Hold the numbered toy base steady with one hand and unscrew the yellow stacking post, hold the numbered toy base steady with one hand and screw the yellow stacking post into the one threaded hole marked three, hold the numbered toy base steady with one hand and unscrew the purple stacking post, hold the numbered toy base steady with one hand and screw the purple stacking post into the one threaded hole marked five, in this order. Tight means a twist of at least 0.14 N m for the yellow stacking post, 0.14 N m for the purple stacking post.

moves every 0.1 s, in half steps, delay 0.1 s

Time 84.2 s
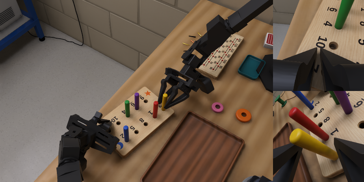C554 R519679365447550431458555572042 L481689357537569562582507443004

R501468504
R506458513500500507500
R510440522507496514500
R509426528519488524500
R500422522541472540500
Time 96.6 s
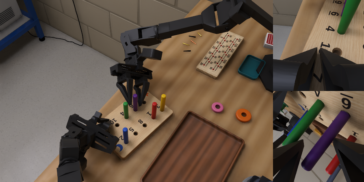C554 R496678366510539409569563535040 L481689359537567564582509444004

R491416501487546480500
R487404502481572465500
R485410503477592448500
R487424502475606438500
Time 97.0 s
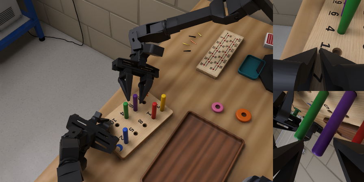C554 R495672366492533406585551511040 L481689359537567564582508444004

R488432503471612435500
R491438504468614435500
R492440506465614437500
R494440509463614438500
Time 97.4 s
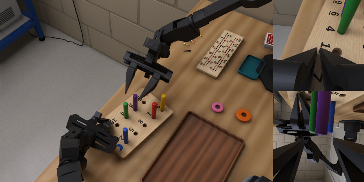C554 R494666367449533420585510449040 L481689359537567564583508444004

R493438514463614445500
R493438519470612455496
R492436517497598471500
R496438515523584480497
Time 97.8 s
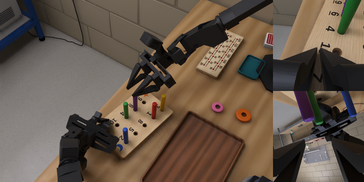C554 R492662369421544457535475410036 L481689359537567564583508444004

R497450514523582477500
R500460514507588471500
R512478507475600466500
R512492507454608464496
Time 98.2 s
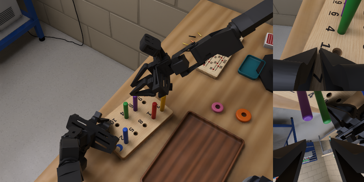C554 R493659371420560501485482403033 L481689359537567564583508444004

R510494508439614464500
R508492509435616464500
R509492506432618464500
R509496503433616461496
